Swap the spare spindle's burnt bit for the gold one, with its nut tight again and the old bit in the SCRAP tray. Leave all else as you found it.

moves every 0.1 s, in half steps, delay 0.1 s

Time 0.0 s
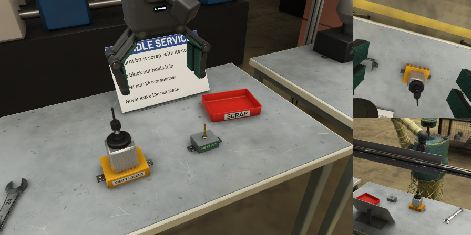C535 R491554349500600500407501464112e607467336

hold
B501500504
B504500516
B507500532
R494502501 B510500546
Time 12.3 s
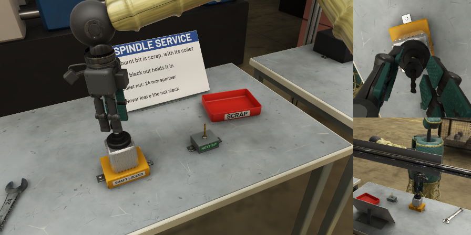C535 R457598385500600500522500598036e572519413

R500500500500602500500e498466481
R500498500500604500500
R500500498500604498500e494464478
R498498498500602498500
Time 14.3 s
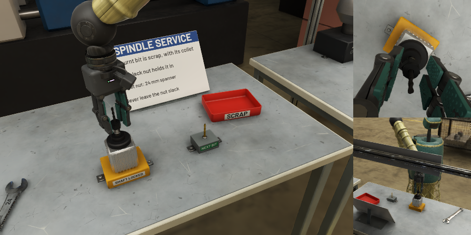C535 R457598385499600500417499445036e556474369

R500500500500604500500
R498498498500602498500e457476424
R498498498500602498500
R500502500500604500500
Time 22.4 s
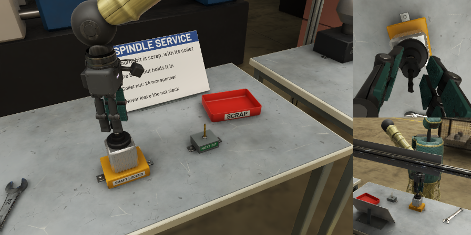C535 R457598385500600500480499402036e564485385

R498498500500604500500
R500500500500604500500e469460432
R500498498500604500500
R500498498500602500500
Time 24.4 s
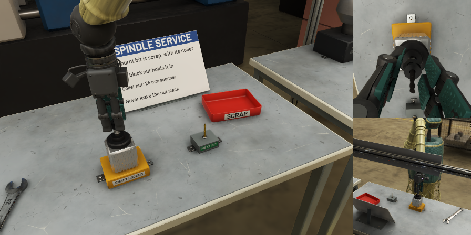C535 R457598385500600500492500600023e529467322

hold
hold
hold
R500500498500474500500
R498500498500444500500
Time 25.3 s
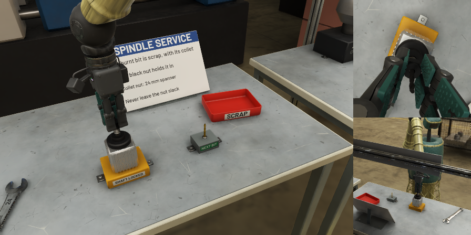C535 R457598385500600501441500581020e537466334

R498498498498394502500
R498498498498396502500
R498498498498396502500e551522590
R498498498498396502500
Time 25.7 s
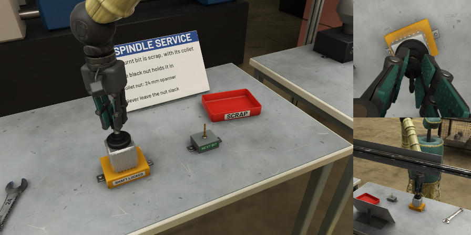C535 R457598385500600501401500516020e547468351

R498498498498396502500e547534587
R499498496500394500500
R499496496498394502500e542544584
R499496496498396500500
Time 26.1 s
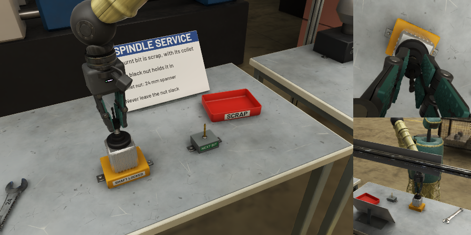C535 R457598385500600501419500442020e556474368

R499496496498396502500e535550577
R499496496498396502500
R499496496500396502500e529552567
R499496496498396502500
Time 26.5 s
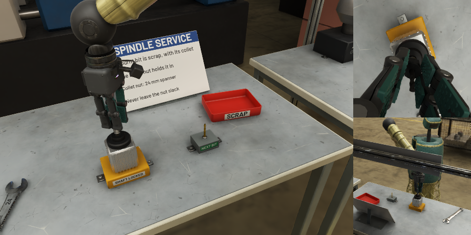C535 R457598385500600500484500401020e563484383

R499496496498396502500
R499496496500396502500e520552551
R499494496500396500500
R499494496498396502500
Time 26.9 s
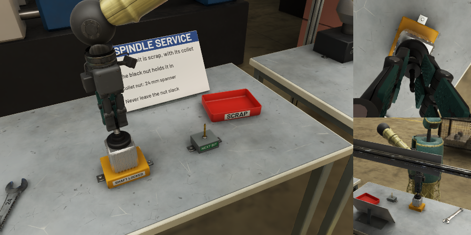C535 R457598385500600500557500418020e568494395

R499494496498396502500e514548540
R499494496500396500500
R499494496500396502500e511546535
R499494496500396502500
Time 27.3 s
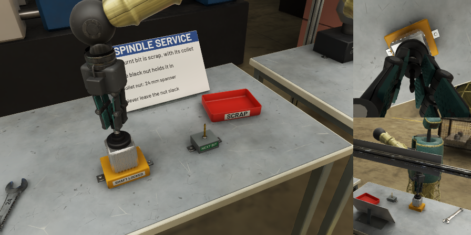C535 R457598385501600500598499482020e570504403

R498494498500396500500e506542528
R498494498500396502500
R498494498498396502500
R498494498500396500500e504536521
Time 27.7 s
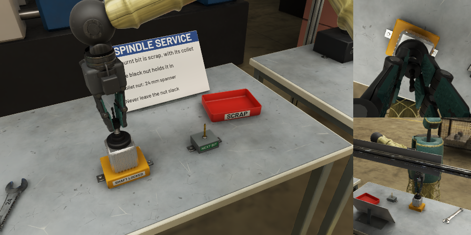C535 R457598385501600501582499557020e571513409

R498494498500398502500
R498494498500400502500e504534519
R498494498500418500500
R498492498500440500500
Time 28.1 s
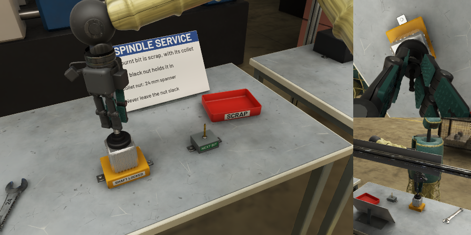C535 R457598385500600501519499598020e572520413

R498492498500468502500
hold
hold
R500492498500500500516
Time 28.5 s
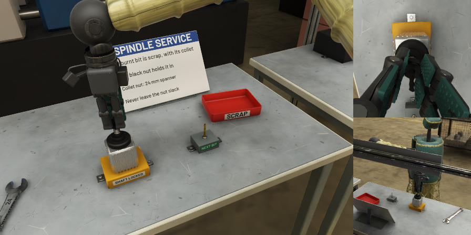C535 R457598385500600501491499600020e572522414

hold
R500496498
hold
R500502500500506500500
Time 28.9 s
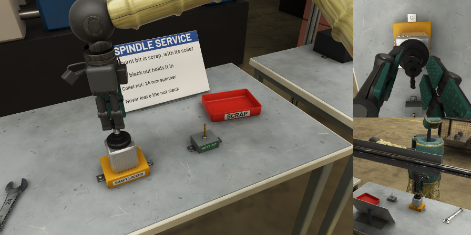C535 R457597385500600501491499600036e572522414

R500500500500530500500e500498498
R498500498500560500500
R498500498500584500500e499478487
R500498498500596500500
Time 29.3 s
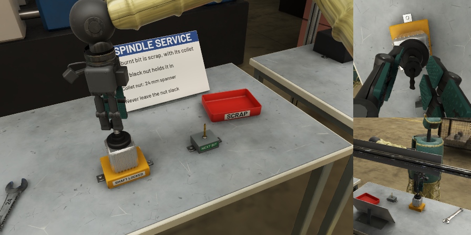C535 R457597385500600500515499599036e572521413

R500498498498602500500
R500500500498604500500e498466481
R500500500500604500500
R500500500500604500500e496464479
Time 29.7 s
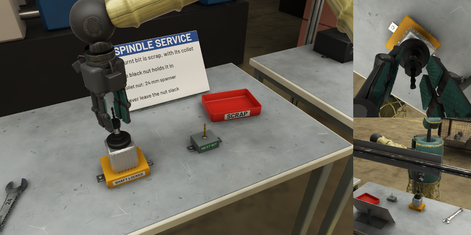C535 R457597385500600500578500563036e572514410

R500498498500604500500
R500500498500604498500e493462474
R498500498500604498500
R498500500498602500500e492460470
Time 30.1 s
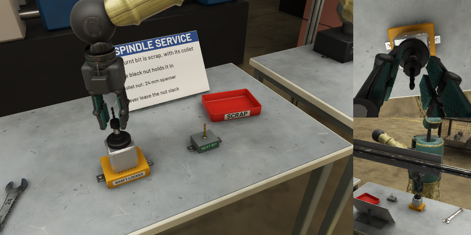C535 R457598385500600500598500479036e570503402

R500498500500602500500
R500498498500604500500e490456461
R498498498500604500500
R500500500500604498500e485456456
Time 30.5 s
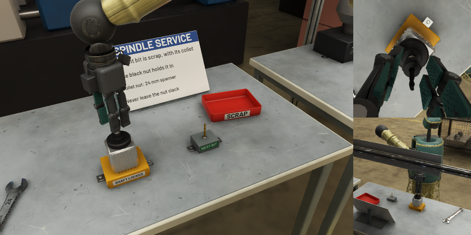C535 R457598385500600500563500422036e568496396

R500498500500604498500
R500500498500604500500
R498500498500604500500e479454445
R498498498500602500500
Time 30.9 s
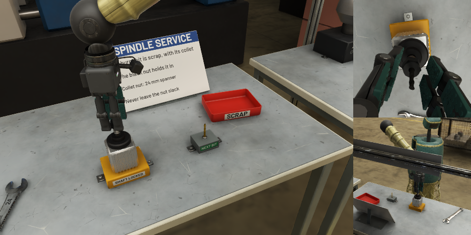C535 R457598385500600500489500401036e564485385

R500500500498604500500
R500500500498604500500e467458432
R500498500500604498500
R500500500500602498500e463464425
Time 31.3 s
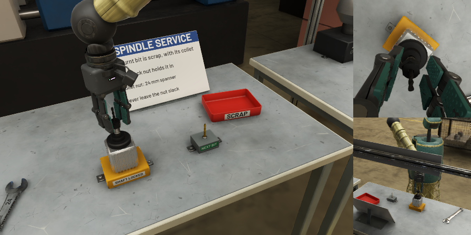C535 R457598385499600499422499437036e558476372

R500500498500602500500
R500500500500602500500e459472422
R500500500500604498500
R498500500500604498500e453482421
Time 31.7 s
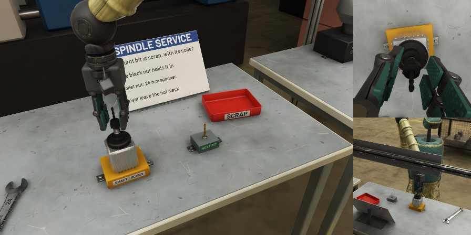C535 R457598385499600500401499510036e549469355

R500500498500602500500
R502500500500602500500
R502500500500604500500e450498418
R498500500500598498500
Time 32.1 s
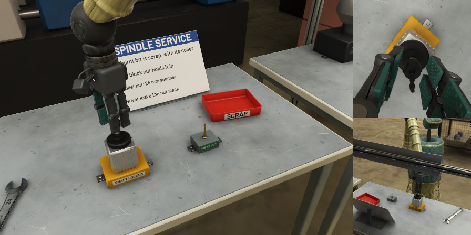C535 R457598385500600500437500577036e539466337

R498500500500574498500
R500500500500548500500e477502465
R502500500500522500500
R502498500500506500500
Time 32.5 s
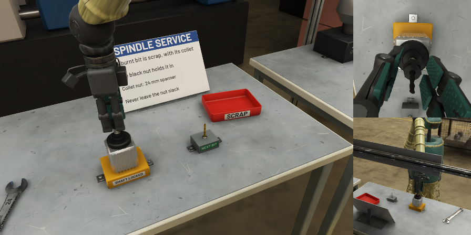C535 R457598385500600500489500599036e530466324

hold
R500500498502500500464
R500500500
hold
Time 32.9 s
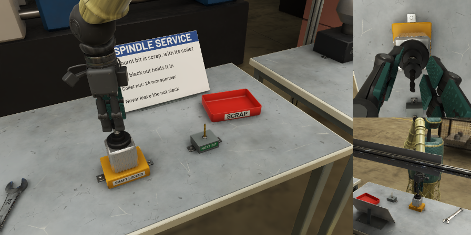C535 R457598385500600500492500600033e530466323

hold
hold
hold
R498500498500474500500
R498500498500444500500
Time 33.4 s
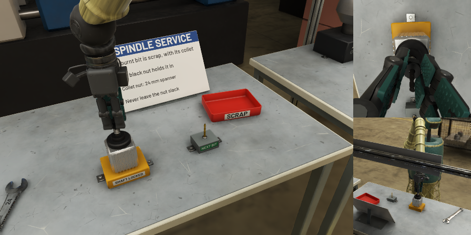C535 R457598385500600501492499600020e530466323

R500500498498420500500e545496569
R500498498498404500500
R498498498498398500500
R498498498498396502500e555508591
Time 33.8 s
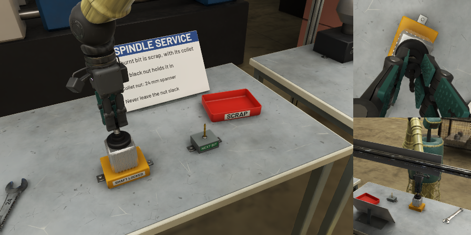C535 R457598385500600501441499581020e538466335

R498498498498396502500
R498498498498394500500e553520591
R498498498498396500500
R498498498498396502500
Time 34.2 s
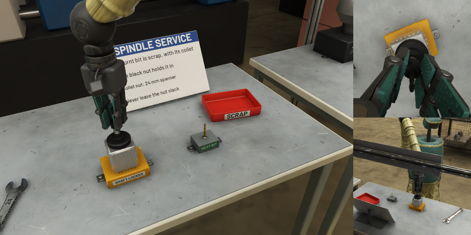C535 R457598385500600501401500516020e548468353

R499496496498396502500e545534587
R499496496498396500500
R499496496498396502500e540544582
R499496496498396502500
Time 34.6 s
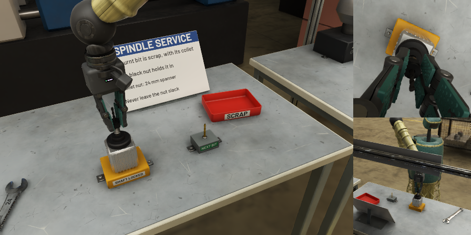C535 R457598385500600501419500441020e557475370

R499496496498396502500e534550572
R499496496500396502500
R499496496500398500500e525552565
R499496496498398500500
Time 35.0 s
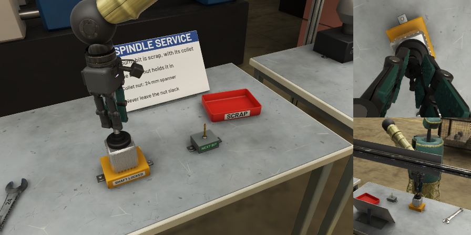C535 R457598385500600500484500401020e564484384

R499496496498396502500
R499494496500396502500e518550549
R499494496500396502500
R499494496498396502500
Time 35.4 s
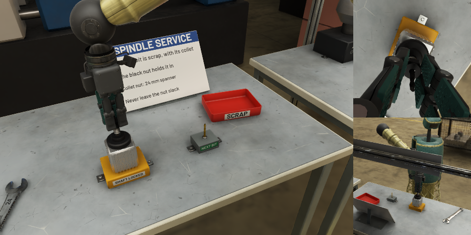C535 R457598385500600501558500418020e568495396

R499494496498396502500e511548537
R499494496500398502500
R498494498500398502500e510546533
R498494498498396500500
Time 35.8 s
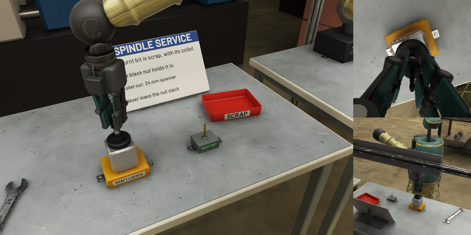C535 R457598385501600501600500492020e571507405

R498494498500396500500e506542528
R498494498500398502500
R498494498500398502500
R498494498500396502500e504536521
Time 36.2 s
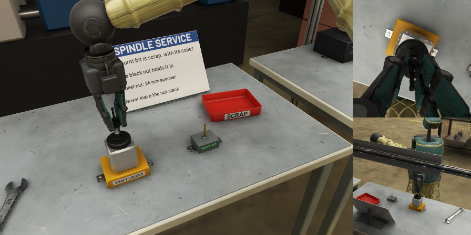C535 R457598385501600500582499557020e571514410

R498494498500396502500
R500494498500400502500e505532517
R500492498500418500500
R498492498500440500500
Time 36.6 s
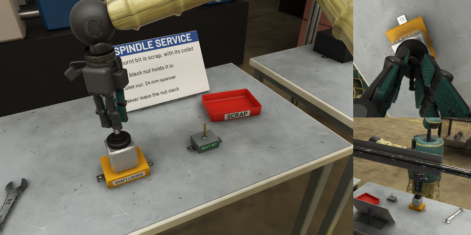C535 R457598385501600501519499598020e572521414

R498492498500468502500
hold
hold
R500494498500500500516
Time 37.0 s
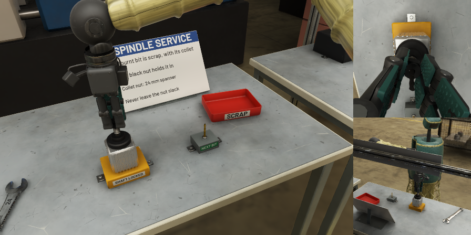C535 R457598385500600501491499600020e572523415

hold
hold
R500500500
R500502500500506500500e502506502
